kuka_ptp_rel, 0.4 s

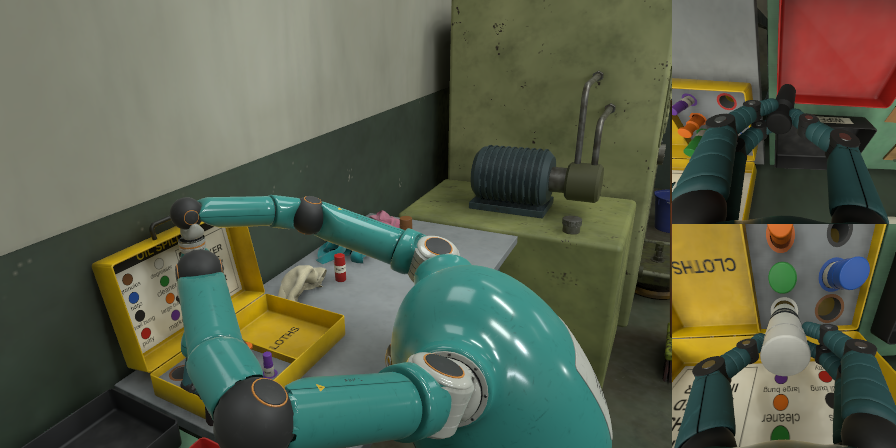R joints 129 44 -78 56 103 -102 -25, 623 -116 1021, -1 0 -100, 38 93 0, 35, tips 0 -26 145, 12 27 147, -12 25 146. L joints 136 80 -80 109 -67 94 129, 471 203 1049, 10 -4 -99, 37 93 0, 7, tips 0 12 145, 12 -14 146, -12 -9 147. Torso joints 383. Base. Camera 86 903 1643, 18 -91 -37, -98 -17 -6

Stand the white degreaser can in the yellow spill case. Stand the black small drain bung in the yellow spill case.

R: PTP_REL {A1 -2.68, A2 0.70, A3 0.12, A4 2.94, A5 -1.03, A6 2.39, A7 1.29}
R: GRIP(20.1)
L: GRIP(0.0)
